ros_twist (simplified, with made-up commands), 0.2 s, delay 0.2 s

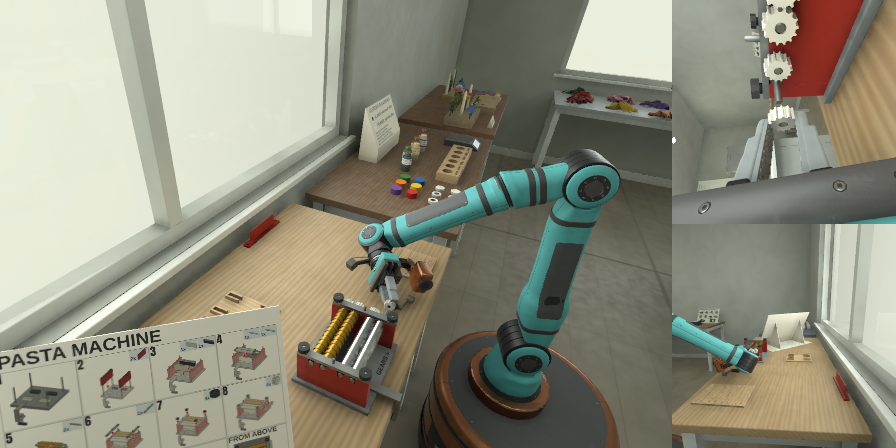R 444 333 78, -51 85 -14, 26 0 -96, 23. Base. Camera 302 1057 740, 33 -78 -53, -91 -42 6

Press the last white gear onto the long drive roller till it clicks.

twist: {linear: {x: 0.002, y: 0.022, z: 0.003}, angular: {x: 0.02, y: 0.03, z: -0.04}}
gripper: {position: 0.000}
cmd_vel: {linear: {x: 0.000, y: 0.000}, angular: {z: 0.00}}
